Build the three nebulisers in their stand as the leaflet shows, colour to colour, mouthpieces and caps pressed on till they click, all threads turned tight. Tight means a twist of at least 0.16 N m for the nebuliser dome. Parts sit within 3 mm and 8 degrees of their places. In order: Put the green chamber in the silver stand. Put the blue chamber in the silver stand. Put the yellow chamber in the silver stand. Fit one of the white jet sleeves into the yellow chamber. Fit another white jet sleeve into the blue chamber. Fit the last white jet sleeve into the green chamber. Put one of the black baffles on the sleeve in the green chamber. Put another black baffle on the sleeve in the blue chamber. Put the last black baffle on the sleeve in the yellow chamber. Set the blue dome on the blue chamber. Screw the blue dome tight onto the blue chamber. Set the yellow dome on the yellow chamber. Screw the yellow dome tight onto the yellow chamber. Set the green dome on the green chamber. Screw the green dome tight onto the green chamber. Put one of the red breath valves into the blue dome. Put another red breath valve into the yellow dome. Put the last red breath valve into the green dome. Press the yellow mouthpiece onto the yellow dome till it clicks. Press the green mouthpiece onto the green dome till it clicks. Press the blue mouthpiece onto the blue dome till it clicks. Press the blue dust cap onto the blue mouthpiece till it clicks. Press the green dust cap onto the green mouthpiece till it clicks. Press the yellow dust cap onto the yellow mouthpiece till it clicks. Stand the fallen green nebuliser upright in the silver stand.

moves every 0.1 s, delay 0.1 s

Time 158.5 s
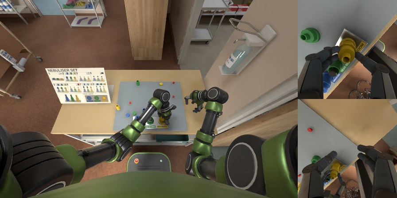C561 R569682337500600500570501428051t500465645i512533646m488533647e554656248 L522702323499600505543505410036t500526644i512474646m488473646e462651268 E500560

Li500495500m500496500
hold
hold
L499499499501497500500
L499499499501481500500
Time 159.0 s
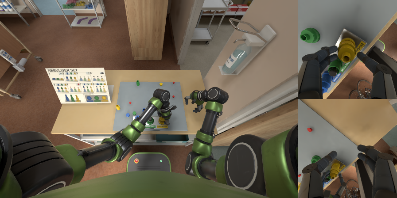C561 R569682337500600501570501428051t500465645i512533646m488533647e554656248 L522702323499600505543505410048t500533645i512468646m488468646e462651268 E500560

L500499500500463500500
L500499500500449500500m500499500
L500499500500442499500
L500499500500439499500
L500499500500438499500
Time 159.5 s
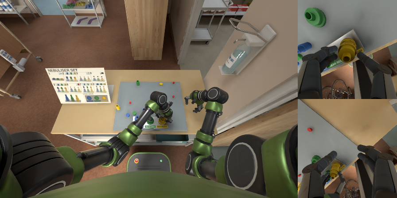C561 R569682337500600501570501428051t500465645i512533646m488533647e554656248 L522701323496600504584506446048t500533645i512468646m488468646e458653264 E500560

L500499500500438499500
L500499500501438499500
L500500500501438498500t500494499i500505500m500504500
L500500500501441498500t500499500i500502500m500502500
L500500500501457498500t500491498i500507499m500507499
